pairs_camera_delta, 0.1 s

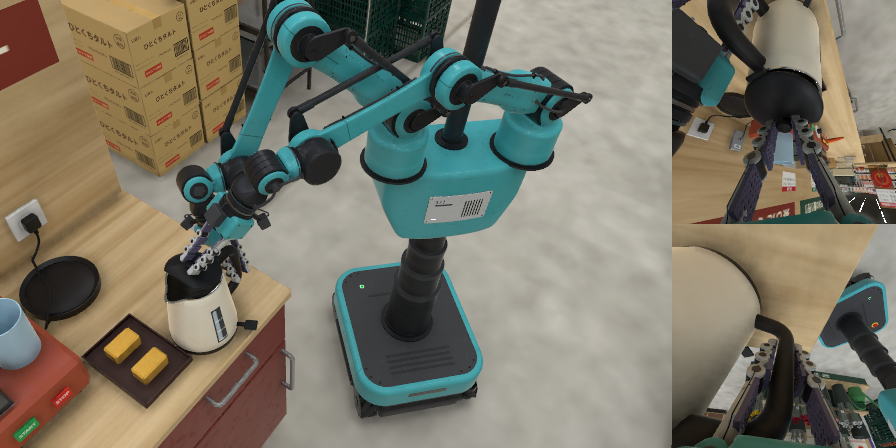R -232 110 1300, 25 76 60, 55 -62 56, 22. L -291 75 1111, -63 67 39, 53 74 -41, 22. Camera 1987, 6 -67 -74

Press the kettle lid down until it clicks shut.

R: position x=+0 y=+0 z=+0 rotation rx=-1.2 ry=-0.5 rz=+0.4 grip=-22 | L: position x=-4 y=+14 z=+7 rotation rx=-2.9 ry=+2.6 rz=+2.1 grip=-9
